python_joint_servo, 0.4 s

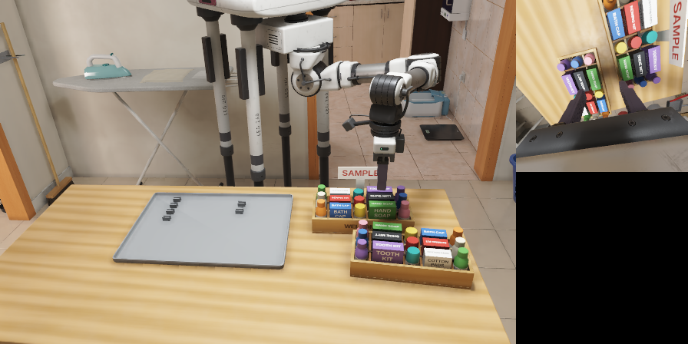R joints -33 98 80 100 81 98 67, 722 -156 209, 1 0 -100, -70 71 -1, 60. Torso joints 681. Base. Camera 1364 -864 759, -76 43 -49, 53 85 -7
arm.servo_j([-0.571, 1.708, 1.402, 1.749, 1.415, 1.704, 1.166])
arm.gripper.move(0.060)
torso.move(0.681)
base.move(0.000, 0.000, 0.000)

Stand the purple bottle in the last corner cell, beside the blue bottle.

finish()
